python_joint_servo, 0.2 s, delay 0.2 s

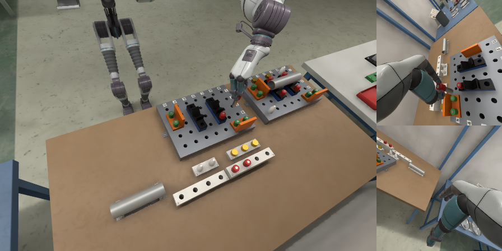R joints 96 89 -31 131 -94 86 -139, 543 -404 316, 0 0 -100, 100 0 0, 119, tips 21 -14 152, 30 130 154, 6 130 155. L joints 135 59 -96 88 106 -54 -39, 858 339 213, 25 11 -96, -50 87 -3, 8, tips 21 -37 153, 24 -76 154, 9 -56 79. Torso joints 350. Base. Camera 1169 -41 674, -45 27 -85, 38 92 9
right.servo_j([1.670, 1.554, -0.549, 2.281, -1.645, 1.505, -2.420])
right.gripper.move(0.119)
right.move_thumb(0.021, -0.014, 0.152)
right.move_index(0.030, 0.130, 0.154)
right.move_middle(0.006, 0.130, 0.155)
left.servo_j([2.362, 1.029, -1.682, 1.529, 1.851, -0.946, -0.687])
left.gripper.move(0.008)
left.move_thumb(0.021, -0.037, 0.153)
left.move_index(0.024, -0.076, 0.154)
left.move_middle(0.009, -0.056, 0.079)
torso.move(0.350)
base.move(0.000, 0.000, 0.000)

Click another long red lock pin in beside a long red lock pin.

right.servo_j([1.669, 1.553, -0.550, 2.282, -1.649, 1.506, -2.419])
left.servo_j([2.321, 1.148, -1.646, 1.754, 1.876, -0.950, -0.724])
left.gripper.move(0.000)
left.move_thumb(0.023, -0.057, 0.147)
left.move_index(0.027, -0.058, 0.148)
torso.move(0.351)
